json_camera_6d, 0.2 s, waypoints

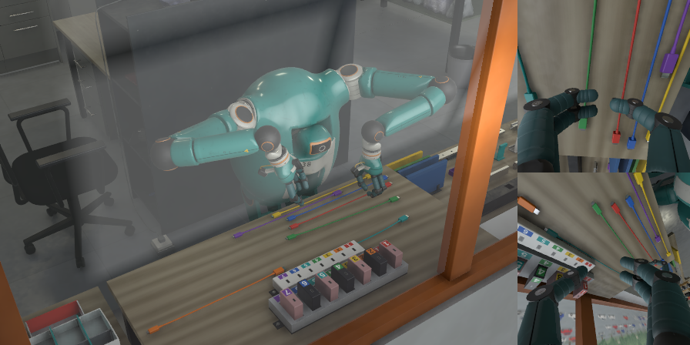R 124 62 1768, 43 66 62, 11 -72 68, 46, tips 0 -32 145, 12 31 147, -12 31 147. L 369 67 2016, 4 83 55, -55 -44 71, 14, tips 0 16 129, 12 -15 130, -12 -15 130. Base. Camera 1233, -4 -83 -55
{"right": {"position": [0.124, 0.062, 1.768], "rotation": [-0.896, 0.223, 0.385, 0.114, -0.721, 0.684], "gripper": 0.046, "thumb": [0.000, -0.032, 0.145], "index": [0.012, 0.031, 0.147], "middle": [-0.012, 0.031, 0.147]}, "left": {"position": [0.369, 0.067, 2.016], "rotation": [-0.833, 0.335, -0.441, -0.552, -0.441, 0.708], "gripper": 0.014, "thumb": [0.000, 0.016, 0.129], "index": [0.012, -0.015, 0.130], "middle": [-0.012, -0.015, 0.130]}, "base": [0.000, 0.000, 0.000]}

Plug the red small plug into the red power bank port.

{"right": {"position": [0.124, 0.062, 1.768], "rotation": [-0.896, 0.223, 0.385, 0.114, -0.721, 0.683], "gripper": 0.046, "thumb": [0.000, -0.032, 0.145], "index": [0.012, 0.031, 0.147], "middle": [-0.012, 0.031, 0.147]}, "left": {"position": [0.369, 0.066, 2.016], "rotation": [-0.832, 0.335, -0.441, -0.552, -0.441, 0.708], "gripper": 0.015, "thumb": [0.000, 0.016, 0.130], "index": [0.012, -0.016, 0.131], "middle": [-0.012, -0.016, 0.131]}, "base": [-0.005, -0.003, -0.002]}
